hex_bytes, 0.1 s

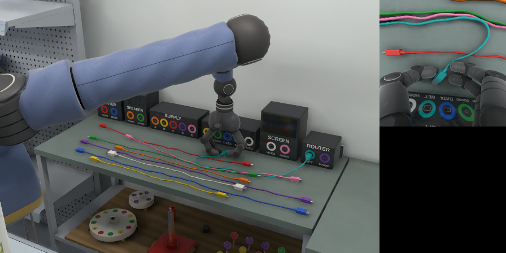R 109 820 1509, 0 100 0, -91 0 42, 27, tips 0 -25 158, 15 24 160, -15 24 160. Base. Camera 824, -1 42 91, 100 2 0

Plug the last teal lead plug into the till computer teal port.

7FA8027B0800800800D1F800800800800800800800800800800800800
